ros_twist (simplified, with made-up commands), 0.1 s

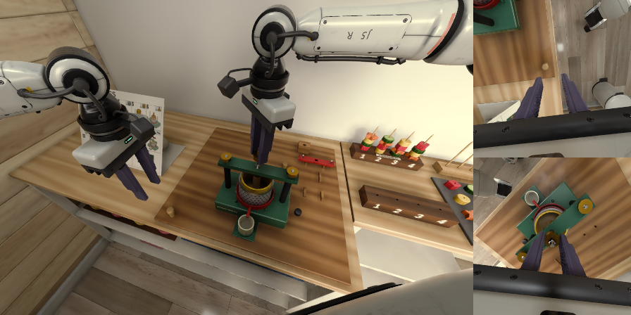R 447 -153 241, 1 0 -100, 99 16 1, 29. L 439 130 204, -1 0 -100, -86 50 0, 39. Base. Head -14 45. Camera 149 -19 550, 69 -17 -71, -24 -97 0

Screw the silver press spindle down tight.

right_twist: {linear: {x: 0.000, y: 0.000, z: 0.000}, angular: {x: 0.00, y: -0.01, z: -2.20}}
right_gripper: {position: 0.016}
left_twist: {linear: {x: 0.000, y: 0.000, z: 0.000}, angular: {x: 0.00, y: 0.00, z: 0.00}}
left_gripper: {position: 0.039}
cmd_vel: {linear: {x: 0.000, y: 0.000}, angular: {z: 0.00}}
head: {pan: 0.00, tilt: 0.00}
